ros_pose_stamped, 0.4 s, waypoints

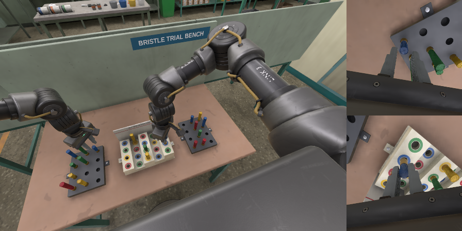R 427 -92 124, 0 0 -100, -75 66 0, 16. L 531 244 89, 0 1 -100, -77 64 1, 27. Base. Camera 121 -26 690, 58 -21 -79, -34 -94 0
right_pose: {position: {x: 0.4271, y: -0.0918, z: 0.1243}, orientation: {x: -0.411, y: 0.912, z: 0.001, w: 0.002}}
right_gripper: {position: 0.0155}
left_pose: {position: {x: 0.5309, y: 0.2439, z: 0.0895}, orientation: {x: -0.425, y: 0.905, z: 0.003, w: 0.000}}
left_gripper: {position: 0.0265}
base: {forward: 0.0000, left: 0.0000, turn_left: 0.000}

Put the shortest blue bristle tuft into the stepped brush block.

right_pose: {position: {x: 0.4277, y: -0.0911, z: 0.0971}, orientation: {x: -0.410, y: 0.912, z: 0.001, w: 0.002}}
right_gripper: {position: 0.0000}
left_pose: {position: {x: 0.5314, y: 0.2440, z: 0.0652}, orientation: {x: -0.425, y: 0.905, z: 0.003, w: 0.000}}
base: {forward: 0.0001, left: 0.0000, turn_left: 0.000}
